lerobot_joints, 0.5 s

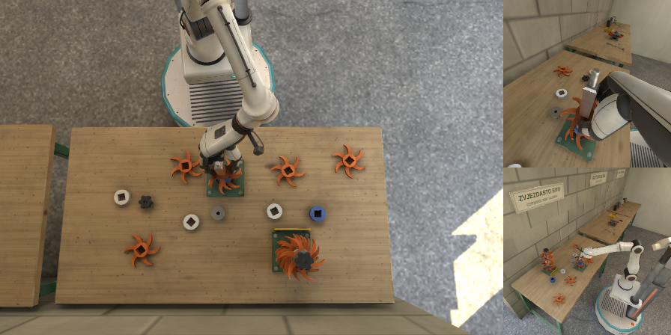R joints -20 4 108 -71 82 116, 615 23 164, 43 -1 -90, -4 -100 0, 25, tips 21 35 176, 21 99 178, 9 64 89, -15 61 79, -31 60 72. Torso joints 311. Base. Camera 800 103 1214, -17 2 -98, 11 99 0
{"j1.pos": -20.4, "j2.pos": 4.0, "j3.pos": 108.3, "j4.pos": -70.6, "j5.pos": 81.9, "j6.pos": 116.2, "grip.pos": 19, "thumb_x.pos": 20.5, "thumb_y.pos": 34.8, "thumb_z.pos": 176.3, "index_x.pos": 21.1, "index_y.pos": 99.0, "index_z.pos": 177.7, "middle_x.pos": 9.2, "middle_y.pos": 63.7, "middle_z.pos": 89.1, "ring_x.pos": -14.7, "ring_y.pos": 60.7, "ring_z.pos": 79.1, "little_x.pos": -31.4, "little_y.pos": 59.6, "little_z.pos": 72.0, "t1.pos": 310.5, "forward.pos": 0.0, "left.pos": 0.0, "turn_left.pos": 0.0}

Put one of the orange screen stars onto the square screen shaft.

{"j1.pos": -20.4, "j2.pos": 7.3, "j3.pos": 113.1, "j4.pos": -70.8, "j5.pos": 75.1, "j6.pos": 125.2, "grip.pos": 7, "thumb_x.pos": 24.5, "thumb_y.pos": 66.8, "thumb_z.pos": 167.3, "index_x.pos": 25.7, "index_y.pos": 67.9, "index_z.pos": 168.6, "middle_x.pos": 9.3, "middle_y.pos": 63.8, "middle_z.pos": 89.1, "ring_x.pos": -15.0, "ring_y.pos": 61.1, "ring_z.pos": 78.7, "little_x.pos": -30.7, "little_y.pos": 59.6, "little_z.pos": 72.0, "t1.pos": 310.6, "forward.pos": 0.0, "left.pos": 0.2, "turn_left.pos": 0.0}
